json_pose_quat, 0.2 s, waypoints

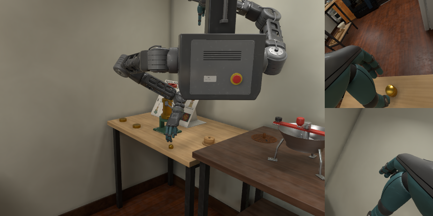R 517 15 694, 52 1 -85, 84 -19 51, 96, tips 15 -12 123, 21 106 124, 4 106 125, -13 107 122. L 181 189 61, 0 0 -100, 94 -35 0, 46, tips 15 -16 124, 23 -77 125, 6 -77 125, -10 -40 66. Base. Camera -1128 221 564, 97 1 -25, 1 -100 0
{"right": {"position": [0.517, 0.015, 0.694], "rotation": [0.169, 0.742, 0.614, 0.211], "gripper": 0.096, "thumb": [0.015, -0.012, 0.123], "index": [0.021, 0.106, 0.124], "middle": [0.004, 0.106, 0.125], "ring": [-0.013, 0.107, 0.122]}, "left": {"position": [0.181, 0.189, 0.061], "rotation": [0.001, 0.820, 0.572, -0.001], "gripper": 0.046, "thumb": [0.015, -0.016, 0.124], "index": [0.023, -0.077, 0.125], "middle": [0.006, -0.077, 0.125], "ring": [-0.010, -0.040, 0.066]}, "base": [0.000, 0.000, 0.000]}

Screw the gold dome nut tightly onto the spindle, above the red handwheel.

{"right": {"position": [0.517, 0.014, 0.694], "rotation": [0.169, 0.744, 0.612, 0.210]}, "left": {"position": [0.183, 0.189, 0.036], "gripper": 0.039, "thumb": [0.015, -0.022, 0.123], "index": [0.023, -0.073, 0.125], "middle": [0.006, -0.074, 0.124], "ring": [-0.010, -0.040, 0.065]}, "base": [0.000, 0.000, 0.001]}
